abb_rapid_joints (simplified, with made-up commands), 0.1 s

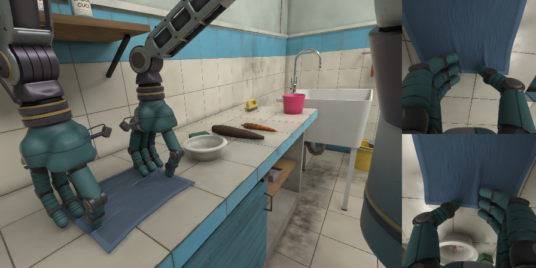R joints -61 101 -5 37 -3 58 13, 422 602 29, -3 2 -100, 64 77 0, 52, tips 0 -39 230, 37 41 234, 0 41 233, -37 40 234. L joints 76 38 3 105 -16 20 -9, 221 769 30, 3 -3 -100, -64 -77 1, 51, tips 0 39 231, 37 -41 234, 0 -40 234, -37 -42 234. Torso joints 222. Camera -220 506 343, 95 -8 -31, -11 -99 -8
T_ROB_R: MoveAbsJ [-61.1,101.5,-4.7,37.4,-3.4,58.0,13.4], v10, fine, tool0;
T_ROB_R: g_MoveTo 52.0;
T_ROB_R: Set_thumb [0.0,-39.2,230.1];
T_ROB_R: Set_index [36.8,40.6,233.7];
T_ROB_R: Set_middle [0.0,41.1,233.4];
T_ROB_R: Set_ring [-36.8,40.4,233.6];
T_ROB_L: MoveAbsJ [75.9,37.9,3.1,104.6,-16.2,20.0,-9.0], v10, fine, tool0;
T_ROB_L: g_MoveTo 50.8;
T_ROB_L: Set_thumb [0.0,38.8,230.5];
T_ROB_L: Set_index [36.8,-41.0,234.1];
T_ROB_L: Set_middle [0.0,-40.3,233.6];
T_ROB_L: Set_ring [-36.8,-41.6,234.1];
Set_torso [222.0];

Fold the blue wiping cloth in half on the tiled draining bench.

T_ROB_R: MoveAbsJ [-61.2,101.1,-4.7,38.6,-3.4,57.5,13.4], v50, fine, tool0;
T_ROB_R: g_MoveTo 47.5;
T_ROB_R: Set_thumb [0.0,-37.2,230.1];
T_ROB_R: Set_index [36.9,37.7,233.7];
T_ROB_R: Set_middle [0.0,38.7,233.4];
T_ROB_R: Set_ring [-36.9,38.3,233.6];
T_ROB_L: MoveAbsJ [75.9,38.1,3.1,104.7,-16.2,20.3,-9.1], v40, fine, tool0;
T_ROB_L: g_MoveTo 44.9;
T_ROB_L: Set_thumb [0.0,35.8,230.5];
T_ROB_L: Set_index [36.9,-38.0,234.1];
T_ROB_L: Set_middle [0.0,-36.4,233.6];
T_ROB_L: Set_ring [-36.9,-38.4,234.1];
